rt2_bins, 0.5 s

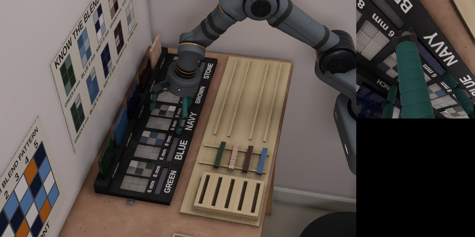R 632 -167 30, 25 -7 -97, -93 26 -26, 123. Base. Camera 562 1156 1309, 3 -71 -70, -100 2 -6

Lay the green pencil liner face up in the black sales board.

0 125 132 144 128 128 128 10 128 128 128
